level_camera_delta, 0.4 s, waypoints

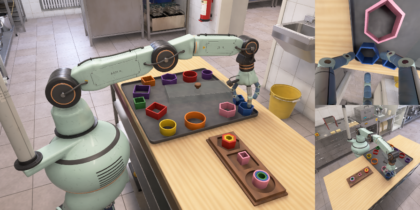R 393 636 974, 17 98 -7, 9 6 99, 67, tips 0 -42 146, 36 21 146, -36 21 146. Base. Camera 705, -1 56 83, 100 1 0

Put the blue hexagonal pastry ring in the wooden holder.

R498518494500500501498t500502500i498499500m502499500 B500501499
